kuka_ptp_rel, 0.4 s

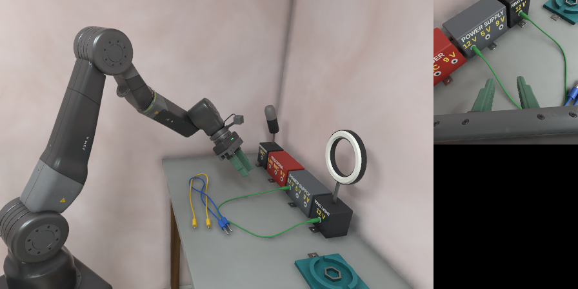R joints 6 36 88 -54 54 104, 599 -246 927, 15 -68 -72, -98 -21 0, 36. Torso joints 325. Base. Camera -183 -654 1373, 77 52 -39, 58 -81 6

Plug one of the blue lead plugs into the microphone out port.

PTP_REL {A1 -6.20, A2 2.63, A3 -4.72, A4 11.71, A5 22.44, A6 19.68}
GRIP(13.6)
